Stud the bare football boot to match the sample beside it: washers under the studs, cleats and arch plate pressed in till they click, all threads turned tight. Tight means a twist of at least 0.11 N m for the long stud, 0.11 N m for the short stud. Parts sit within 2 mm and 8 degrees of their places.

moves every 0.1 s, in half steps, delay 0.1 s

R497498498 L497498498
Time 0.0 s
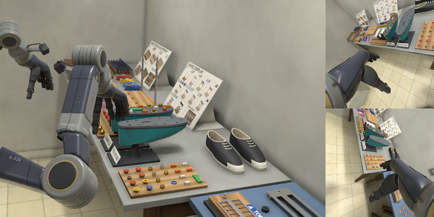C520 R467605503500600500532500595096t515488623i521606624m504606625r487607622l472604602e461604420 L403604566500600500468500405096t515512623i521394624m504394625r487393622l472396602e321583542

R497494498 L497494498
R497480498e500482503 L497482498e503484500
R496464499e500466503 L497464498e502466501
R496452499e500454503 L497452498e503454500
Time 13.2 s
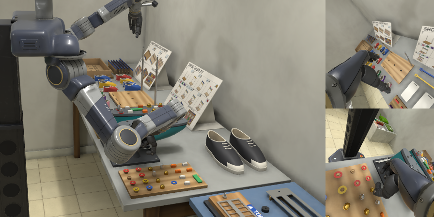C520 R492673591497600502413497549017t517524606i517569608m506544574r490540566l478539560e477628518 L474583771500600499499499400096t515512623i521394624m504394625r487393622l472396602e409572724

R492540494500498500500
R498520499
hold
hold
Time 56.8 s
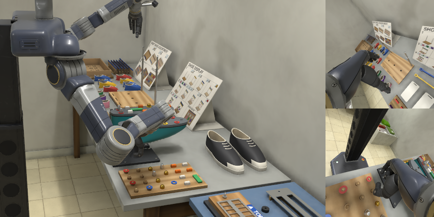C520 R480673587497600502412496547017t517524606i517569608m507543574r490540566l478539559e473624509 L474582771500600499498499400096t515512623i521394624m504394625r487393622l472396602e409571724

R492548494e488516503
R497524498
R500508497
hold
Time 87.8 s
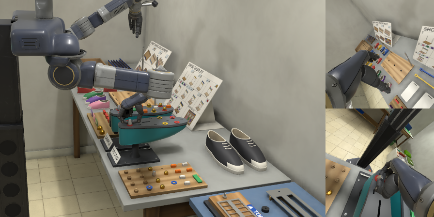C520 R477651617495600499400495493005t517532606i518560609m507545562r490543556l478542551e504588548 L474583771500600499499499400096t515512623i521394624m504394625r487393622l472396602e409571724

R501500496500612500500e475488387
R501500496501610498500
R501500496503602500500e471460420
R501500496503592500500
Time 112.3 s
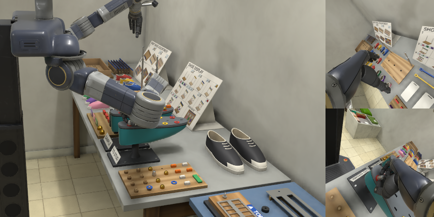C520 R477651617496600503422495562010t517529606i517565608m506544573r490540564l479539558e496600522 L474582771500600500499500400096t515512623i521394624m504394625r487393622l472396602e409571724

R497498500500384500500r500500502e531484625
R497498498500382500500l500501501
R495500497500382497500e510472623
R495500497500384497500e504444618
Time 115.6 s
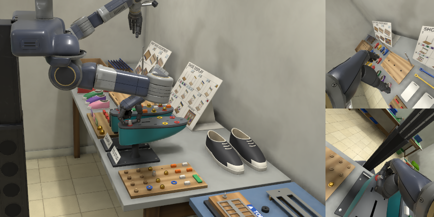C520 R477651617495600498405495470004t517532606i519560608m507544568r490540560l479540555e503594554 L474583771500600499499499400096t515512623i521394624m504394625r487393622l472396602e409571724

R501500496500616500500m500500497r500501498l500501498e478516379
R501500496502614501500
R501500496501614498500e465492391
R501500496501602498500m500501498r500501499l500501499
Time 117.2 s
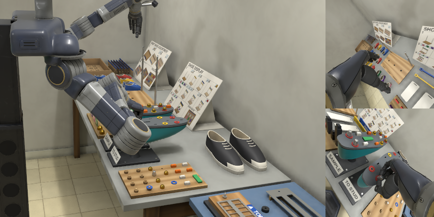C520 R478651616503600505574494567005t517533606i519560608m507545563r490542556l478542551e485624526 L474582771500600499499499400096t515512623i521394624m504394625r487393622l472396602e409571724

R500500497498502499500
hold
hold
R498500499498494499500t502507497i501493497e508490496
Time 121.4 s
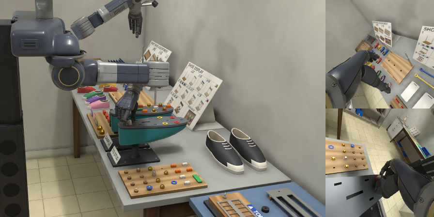C520 R476651616498600495462495408007t518531607i518563608m507543574r490540566l479539560e500585574 L474582771500600499499499400096t515512623i521394624m504394625r487393622l472396602e409571724

R500500497500506500500t500498500
R498500496500510500500t501505497i501493497m500500499r500501499l500500499
R500500497500514500500t501512493i502487492m500500497r500500497l500500497
R500500497500528500500t502518490i503484489l501500497
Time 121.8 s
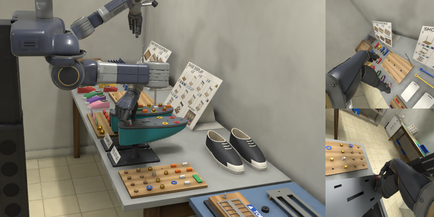C520 R476651616498600495457495410005t517531606i518559608m507543573r490540565l479539559e501586573 L474583771500600499499499400096t515512623i521394624m504394625r487393622l472396602e409571724

R501498498500550500500m500500497r500500497
R501498498500572500500t503519490i504483490m500500497r500500497l501501498e510514451
R501498498501592498500m500500497l500500498
R501500498501606498500m500500497r500500497l500500498e510516407
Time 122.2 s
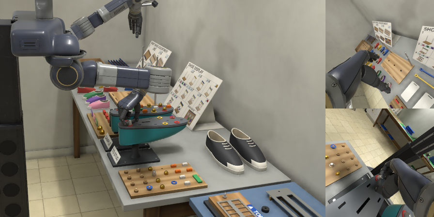C520 R476651617496600496423495436004t517532606i518560608m507543569r490540561l479540556e502588567 L474583771500600499499499400096t515512623i521394624m504394625r487393622l472396602e409571724

R501500498502612501500i504482489m500500497r500500497l500500498
R500500497502612501500e495516386
R500500497500612500500m500500497r500501498l500501498e486510382
R501500496500614500500e478500383
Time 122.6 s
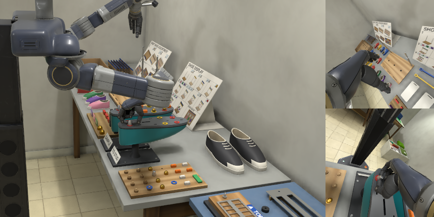C520 R477651617495600501401495513004t517532607i518560608m507543566r491540558l479540554e503592545 L474582771500600499498499400096t515512623i521394624m504394625r487393622l472396602e409571724

R501500496502612501500
R501500496502598501500m500501498r499501499l500501498e470482407
R498500496502576501500
R498500496501560498500
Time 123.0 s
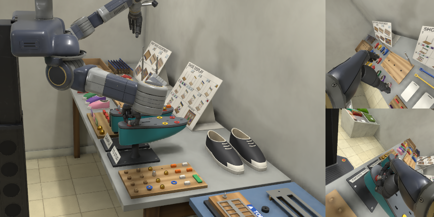C520 R477651617496600504438495578004t516533607i518560608m507544563r490541557l478541552e497590522 L474582771500600499499499400096t515512623i521394624m504394625r487393622l472396602e409571724

R500500497501554498500m500501500r500501499
R500500497500554500500e494448484
R500500497500554500500t504517490i504484490r500502499
R498500496500552500500t504512493i503488493m500500499e499456502
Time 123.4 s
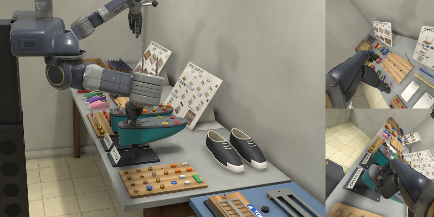C520 R478651617499600505475495597005t516533607i518560608m507545563r490542556l478542551e495582516 L474582771500600499499499400096t515512623i521394624m504394625r487393622l472396602e409571724

R496500495500550500500t504509495i502491495l500501500e495508489
R496500495500550500500t504512494i502488494
R495500497500552500500t504514493i501486492
R495500497500556500500t505516492i502485491m500500501
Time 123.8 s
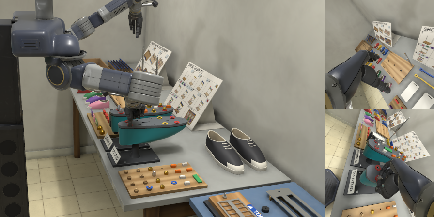C520 R478652616501600505511495599005t515533606i518560608m507545562r490543556l478542551e494581514 L474583771499600499499499400096t515512623i521394624m504394625r487393622l472396602e409571724

R497500498500556500500t506518490i504483490
R497500498500554500500i503482489
R495500497500554500500t507518489
R495500497500554500500i504483489
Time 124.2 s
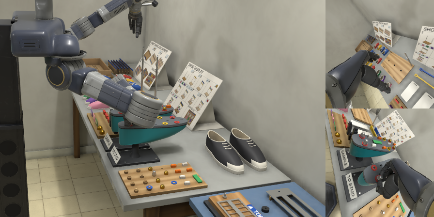C520 R478651616503600505549495587004t514533607i518559608m507545563r490544556l478542551e493597516 L474582771500600499499499400096t515512623i521394624m504394625r487393622l472396602e409571724

R494500498500552500500
R494500498500542500500
hold
hold
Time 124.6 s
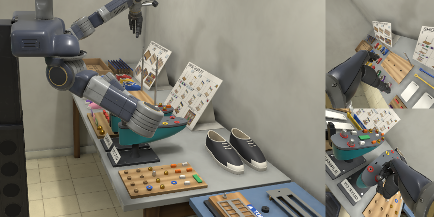C520 R478651616504600504575494566004t513533607i518559608m507545563r490544556l478542551e494609526 L474582771499600499499499400096t515512623i521394624m504394625r487393622l472396602e409571724

Rt510519489
hold
Rt506511494i502490495
Rt500501500i500499500
Rt499499500i500501500
Rt499497501i499503500
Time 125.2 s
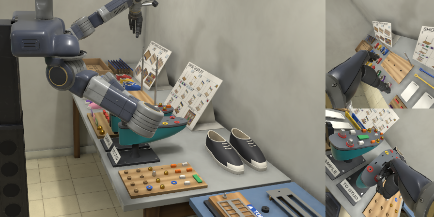C520 R478651615504600504575494566004t513533607i518559608m507545563r490544556l478542551e494609527 L474582771499600500499500400096t515512623i521394624m504394625r487393622l472396602e409571724

Rt500495501i499504500
Rt501493501i499507500m500499502r500499502l500499501
Rt503494500i499506499m500499506r500498504l500499503
R500500497t504498498r500498507l501498505
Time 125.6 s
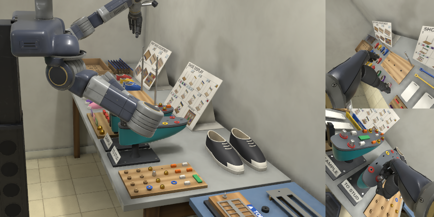C520 R478651616504600504575494566011t512528608i518564608m507545563r490543556l478542551e494610528 L474583771500600499499499400096t515512623i521394624m504394625r487393622l472396602e409571724

R500500497500502500500t504501498m500500506r500499504l501498506
Rm499500506
Rr500500502l500500502
R497498498l500500502
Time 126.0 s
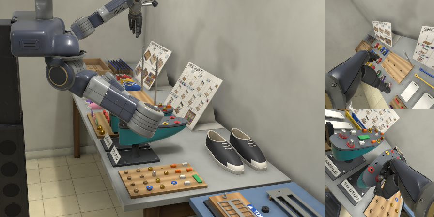C520 R478652616504600504576495565015t517526606i517568607m507544571r490541562l478540557e494610528 L474583771500600499499499400096t515512623i521394624m504394625r487393622l472396602e409571724

R497490498i500499500m500500501r500500502
R498474499r500500502e508484506
R500458497500492500500e510470497
R501442496500478500500l501499501
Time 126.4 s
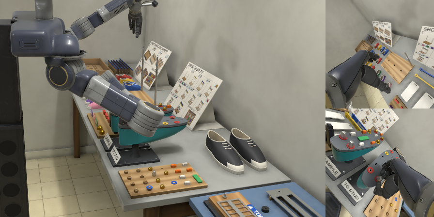C520 R478649616504600504576495565014t517527606i517567607m506544574r490541564l478540559e495609529 L474582771500600499499499400096t515512623i521394624m504394625r487393622l472396602e409571724

R508442481500464500500r500499501
R523458457499450502500e458442377
R538472436499442502500e427430352
R544482431500446500500e415440368
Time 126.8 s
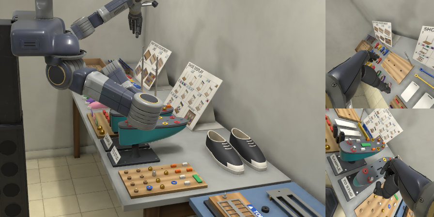C520 R480638612503600503557496582014t517527606i517567607m506544574r490540566l479539560e492598515 L474583771500600499499499400096t515512623i521394624m504394625r487393622l472396602e409571724

R544490431503450500500
R545494434502452501500
R547498435502450501500
R545504437500448500500e463558483
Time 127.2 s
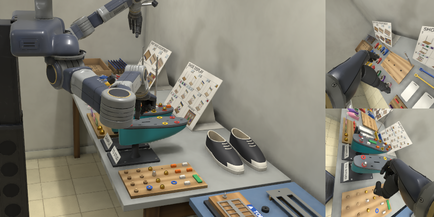C520 R490636598501600504522496598014t517527606i517567607m506544574r490540566l479539560e475589492 L474582771500600499499499400096t515512623i521394624m504394625r487393622l472396602e409571724

R540520440500440500500e484584508
R536552450502428501500e510568527
R531582463500420500500
R522600483498422499500
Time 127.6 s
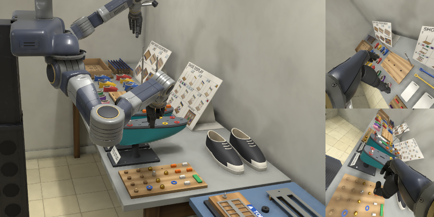C520 R499641585499600506477494597014t517527606i517567607m506544574r490540566l479539560e470603492 L474582771500600499499499400096t515512623i521394624m504394625r487393622l472396602e409571724

R514606498498428499500
R512608501498432499500e553526567
R510606500500436500500e549520569
R508600499501444498500e543522570
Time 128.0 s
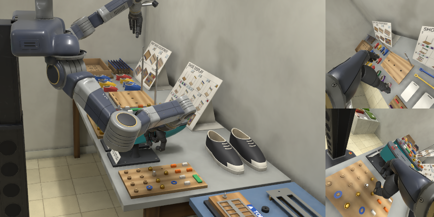C520 R504664583496600504430494571014t517527606i517567607m506544574r490540566l479539560e480611505 L474583771499600499499499400096t515512623i521394624m504394625r487393622l472396602e409571724

R506586499500456497500e530520558
R503564500500478497500e515518538
R501538498
R500516497
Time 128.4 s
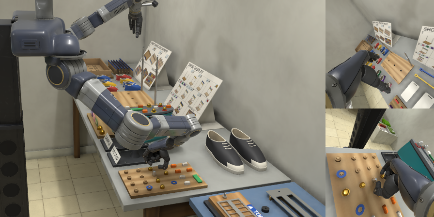C520 R505682583495600503411494546014t517527606i517567607m506544574r490540566l479539560e486615516 L474583771500600499499499400096t515512623i521394624m504394625r487393622l472396602e409571724

R497502498500500500500
hold
hold
hold
hold
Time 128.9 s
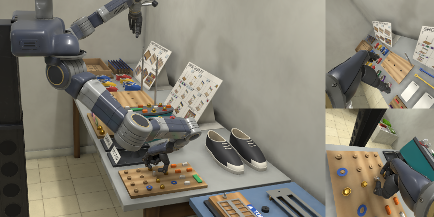C520 R505684583495600502411494546014t517527606i517567607m506544574r490540566l479539560e486616517 L474582771500600499499499400096t515512623i521394624m504394625r487393622l472396602e409571724

R501498498
hold
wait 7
R494508501
R492518501
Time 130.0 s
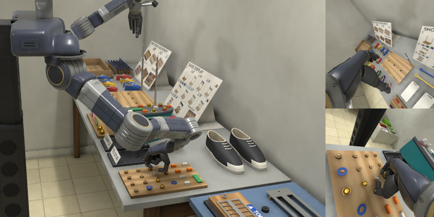C520 R506684583495600502411494546014t517527606i517567607m506544574r490540566l479539560e486616517 L474582771500600499499499400096t515512623i521394624m504394625r487393622l472396602e409571724

R493520503
R497518500
R498516499
R498514499
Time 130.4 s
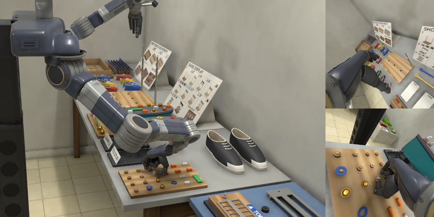C520 R505689584495600502411494546014t517527606i517567607m506544574r490540566l479539560e486618519 L474582771500600499499499400096t515512623i521394624m504394625r487393622l472396602e409571724

R498508499
hold
hold
Rt500504500i500496500
Rt500505500
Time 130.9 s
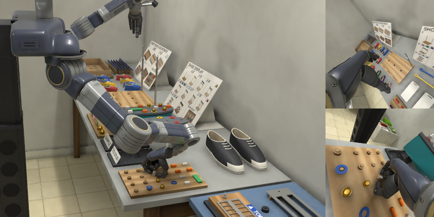C520 R505690584495600502411494546014t517527606i517567607m506544574r490540566l479539560e485619519 L474582771500600499499499400096t515512623i521394624m504394625r487393622l472396602e409571724

Ri500495500
Ri500495500
Ri500495500
Rt500502500i500499500
